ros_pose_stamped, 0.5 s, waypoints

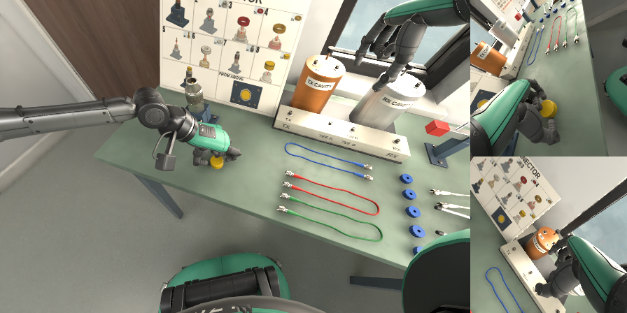R 455 -336 228, 1 1 -100, 100 -9 1, 45, tips 15 6 124, 15 87 125, 6 44 74, -10 40 66, -22 39 59. L 425 -26 3, 0 0 -100, -1 100 0, 29, tips 16 -17 107, 16 -77 108, 6 -44 75, -10 -40 66, -21 -39 60. Base. Camera 182 -15 419, 52 -13 -84, -17 -98 4
right_pose: {position: {x: 0.4554, y: -0.3356, z: 0.2285}, orientation: {x: -0.737, y: -0.675, z: -0.006, w: 0.000}}
right_gripper: {position: 0.0447}
right_thumb: {thumb_x: 0.0148, thumb_y: 0.0060, thumb_z: 0.1240}
right_index: {index_x: 0.0150, index_y: 0.0873, index_z: 0.1253}
right_middle: {middle_x: 0.0065, middle_y: 0.0440, middle_z: 0.0737}
right_ring: {ring_x: -0.0098, ring_y: 0.0402, ring_z: 0.0659}
right_little: {little_x: -0.0216, little_y: 0.0387, little_z: 0.0592}
left_pose: {position: {x: 0.4254, y: -0.0258, z: 0.0025}, orientation: {x: 0.007, y: -1.000, z: -0.001, w: 0.002}}
left_gripper: {position: 0.0286}
left_thumb: {thumb_x: 0.0161, thumb_y: -0.0168, thumb_z: 0.1069}
left_index: {index_x: 0.0159, index_y: -0.0772, index_z: 0.1078}
left_middle: {middle_x: 0.0062, middle_y: -0.0435, middle_z: 0.0746}
left_ring: {ring_x: -0.0097, ring_y: -0.0404, ring_z: 0.0657}
left_little: {little_x: -0.0209, little_y: -0.0387, little_z: 0.0595}
base: {forward: 0.0000, left: 0.0000, turn_left: 0.000}

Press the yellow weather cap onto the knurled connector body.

right_gripper: {position: 0.0445}
right_thumb: {thumb_x: 0.0151, thumb_y: 0.0063, thumb_z: 0.1238}
right_index: {index_x: 0.0154, index_y: 0.0877, index_z: 0.1254}
right_middle: {middle_x: 0.0065, middle_y: 0.0431, middle_z: 0.0732}
right_ring: {ring_x: -0.0099, ring_y: 0.0399, ring_z: 0.0658}
right_little: {little_x: -0.0210, little_y: 0.0388, little_z: 0.0586}
left_pose: {position: {x: 0.4258, y: -0.0258, z: 0.0005}, orientation: {x: 0.002, y: -1.000, z: 0.002, w: 0.004}}
left_gripper: {position: 0.0203}
left_thumb: {thumb_x: 0.0171, thumb_y: -0.0228, thumb_z: 0.1069}
left_index: {index_x: 0.0170, index_y: -0.0720, index_z: 0.1078}
left_middle: {middle_x: 0.0062, middle_y: -0.0435, middle_z: 0.0747}
left_ring: {ring_x: -0.0097, ring_y: -0.0404, ring_z: 0.0655}
left_little: {little_x: -0.0206, little_y: -0.0391, little_z: 0.0591}
base: {forward: 0.0001, left: 0.0002, turn_left: 0.000}
